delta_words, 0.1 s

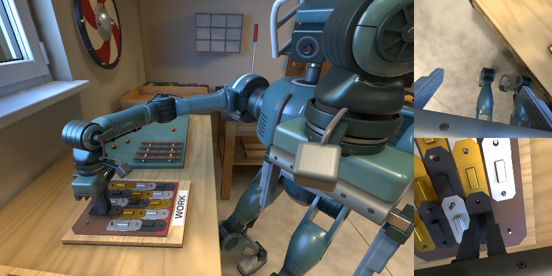R -259 410 391, 1 100 0, -2 0 -100, 11. L 125 205 167, 0 100 0, -58 0 82, 110. Base. Camera 455, 1 46 89, 100 -2 0

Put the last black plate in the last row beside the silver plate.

R down 7 close 11 L right 0 B500500500
